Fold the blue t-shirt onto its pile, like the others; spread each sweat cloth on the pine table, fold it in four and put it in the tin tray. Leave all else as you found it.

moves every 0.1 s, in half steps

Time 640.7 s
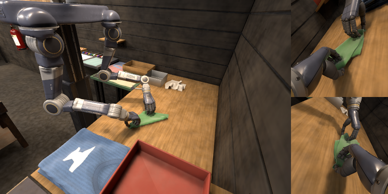C533 R483661411505600506566492574025t516532622i521570624m504574624r487572622l473573610e389607389 L509660446505599485468516593026t516469622i521428624m504427624r488428622l472427610e427605483

R500502502t501512497i500491498m500494499r500496500l500497500 L497502504t501487497r500503500l500503500
R498502502t500507498i500492499m500494499r500495500l500496500 L497502504502500500500i500509499m500505500r500504500l500504500
R498502502t500505499i500493499m500494500r500495500l500496500 Lt500495499i499509499m500505500r500505500l500505500
R500502502500500500500r500495500l500496500 L499502504i499509499r500505500
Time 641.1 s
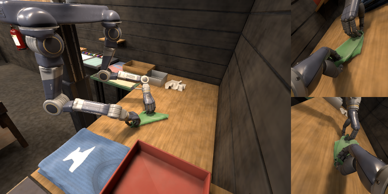C533 R483661412506600507566491574013t516539620i521565624m504569624r487568622l473569610e389607389 L509660446505599485468516594011t517459620i521433624m504433624r488433622l472431610e426605483

Rt501505499i499493499m500495500l500497500 L499504506502500500500t500496499i499509498m500504499r500504500l501504500
R500502502500500498500t501506499i499493499m500495499r500496500l500496500 L499504506504500501500t500496499i500509498m500504499r500504500l501504500
Rt501507498r500496500 L501504506t500496499i500509498
R500502502502500500500t501507498i500493498m500495499r500496499l500497500 L501504506m500503500r500502500l500502500
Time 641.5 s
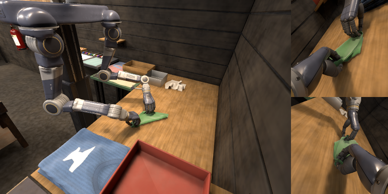C533 R484661413507599508566489574007t515541620i520562624m504565624r487564622l473564610e389607389 L509660446504599486469515594005t516456620i521436624m504437624r488438622l473436610e427605483

R500502502502500500500t502507498i500493498m500495499r500496499l500498500 L499506506504500501500t500496499i499509498m500503500r500502500l500502500
R500502500502500498500l500498500 Lm500504500r500502500
R500502502t501507498i500493498m500496499r501497500 L499506506504500501500t500495499i499510498r500502500l500502500
R500502502502500498500m500495499l500498500 L498506508m500504499r500502500
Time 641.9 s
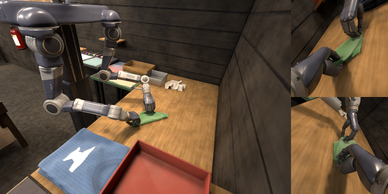C533 R484661413508599510566487574005t515542621i521561624m504564624r487561622l473562610e389607389 L509660446504599487469514594004t516456620i521437625m504438624r488440622l473438610e427605483

R500502502503500496500i500493498r500498500 L498508508506500501500t501494498i500511497m500504499r500502500l500502500
Rt501507497i500492498r500498500 Lt501493497m500505499r500502500l500502500
Rt501508497l500499500 Lr500502500
R500502502500500500500i499492498m500495499r500498500 L499508506504498501500i499511497
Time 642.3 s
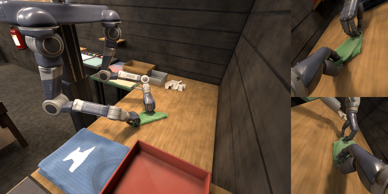C533 R484661413510599511566485574005t516542621i521560624m504563625r488559622l472560610e389607389 L509660447504599489469512594003t517456621i522437625m504439625r488442622l473440610e427605483

Lt500492497l500501500
Rt501509497i499492498m500494499l500499500
Ri500491497m500494498r500498500 Li499511497r500501499
R498504500t502510497l500498500 Li499512497
Rr500498500 Lm501505499r500501500l500501500
Ri499491497 Lm501505498r500501500
Rt501510496m500494498 Lt501491496r500502500
Li499512496m500505498
hold
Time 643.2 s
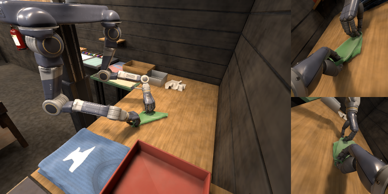C533 R484661413510599511565485574004t515542622i521560625m504562625r487557622l472558610e389607389 L509660447504599489468512594002t516456621i521438626m504439625r487444622l472442610e427605483

Ri500490497r500499499
hold
R498498500500502502500t502511496m501493498l500499500 L499504506
R498490500500504502500r500499500 L499496506504502501500
R498478502498508502500 L499484506504504501500
R500464502497512504500i499489496m500493497r500498500 L501470504502504500500
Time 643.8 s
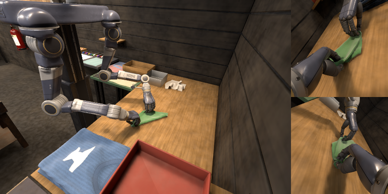C533 R484658413509599511568486572004t516542622i521560625m504562626r487556622l472557609e388607387 L509659447503599490470510595002t516457621i521439625m504439625r487445622l472442610e427606484

R500452500495516505500l500499500 L500454502502506500500m500505498l500501500
R502442498495520505500 L500442502504506501500
R504436501495520505500t502512495 L500436502504506501500
R504430501495520503500 L500432502504506501500
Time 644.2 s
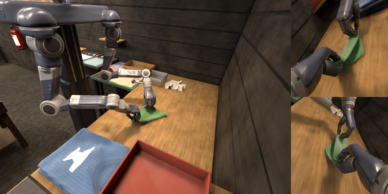C533 R485646413507600506578491562004t515542622i521559625m504562626r487555622l472556609e387607386 L509647447502600492474508596002t516457621i521439625m504440625r487445622l472443610e429606485

R506426499498516502500 L502428502502502500500
R509426496500510500500 L506424503498496500500
R513424494500506500500m500492497 L508424502498492500500
R515424495500504500500 L512424502498490500500
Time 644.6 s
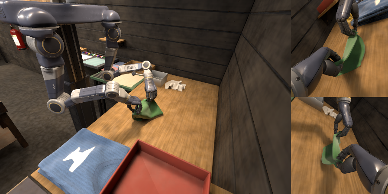C533 R488630413507600505583491555004t515542622i521559625m504562626r487554622l472556609e392608394 L510631447502600492472508596002t516457621i521439625m504440625r487445622l472443610e434607487

R518428493500504498500e554496578 L514424501498490500500
R522432492500506498500e560490577 L516428501498490500500
R524436492500504498500e566484570 L518432500498490500500
R529442487501504496500 L521438498496490497500
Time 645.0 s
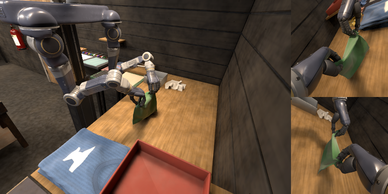C533 R493614411509599506584490553004t514542622i521559625m504563626r487554622l472556609e405606410 L514616447503600491465510593002t516457621i521439625m504440625r487445622l472443610e443608490

R536446485503504496500 L530442494496490497500
R545448480503504496500 L541442490494490497500
R556452476501504494500 L550446485494490497500
R563460471501504494500 L559454481494488497500e575486523
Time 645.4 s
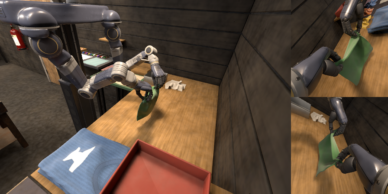C533 R501604408511599508585486551004t514542622i521559625m504563626r487554622l472556609e422599419 L521605445506599488460514591002t516457621i521439625m504440625r488445622l472443610e457606494

R563472470501504494500 L561468479494490497500
R561486471501504494500 L561484479494494497500
R559496471501504494500e547472499 L559494479494496497500
R556500472501506494500 L557498481
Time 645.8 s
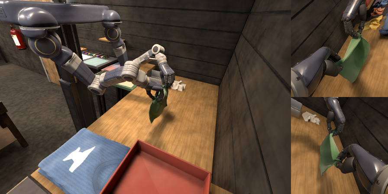C533 R516599403515598509586483548004t514542622i521559625m504563626r487554622l472556609e436592420 L535600439508598484455518588002t516457621i521439625m504440625r488445622l472443610e470603496

R552502475 L552500482496498497500
R545504476501504496500 L544500484
R537502479501504496500 L535500487
R525502485 L526500491498498498500
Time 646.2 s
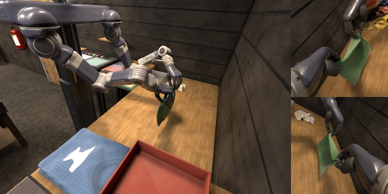C533 R527600398517598510586480546004t514542622i521559625m504563626r487554622l472556609e443588418 L545600435508598482455520587002t516457621i521439625m504440625r488445622l472443610e477600496

R514502491 L515500497
R503502494498502498500 L506498501
L502498502500500498500
hold
